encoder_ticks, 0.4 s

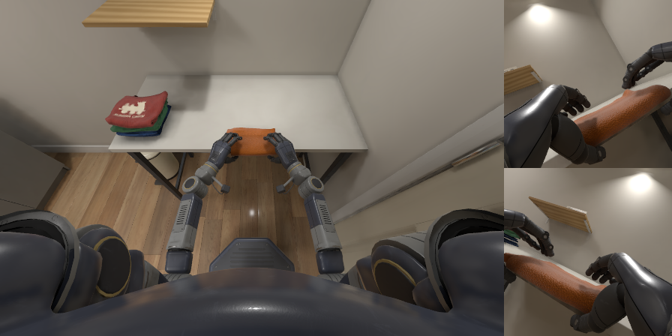R joints -10 -6 8 87 112 -31 -104, 524 -70 17, 66 50 -55, 55 18 82, 70, tips 15 4 124, 21 89 125, 4 89 126, -13 90 122, -28 92 108. L joints 20 -6 -20 87 108 -32 -102, 524 61 17, 66 -51 -55, -55 18 -82, 70, tips 15 -4 124, 21 -89 125, 4 -89 125, -13 -89 122, -27 -88 110. Torso joints 520. Base. Head 0 60. Camera 99 0 584, 50 0 -87, 0 -100 0
1935,1985,2142,3033,3321,1692,870,70,15,4,124,21,89,125,4,89,126,-13,90,122,-28,92,108,2277,1983,1816,3033,3276,1679,882,70,15,-4,124,21,-89,125,4,-89,125,-13,-89,122,-27,-88,110,520,0,0,2048,2047,2730

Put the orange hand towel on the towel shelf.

1932,1995,2146,3043,3287,1698,907,70,15,4,124,21,89,125,4,89,126,-13,90,122,-27,92,109,2272,1995,1816,3042,3254,1690,915,70,15,-5,124,21,-89,125,4,-90,125,-12,-90,122,-28,-91,108,520,0,0,2048,2046,2728
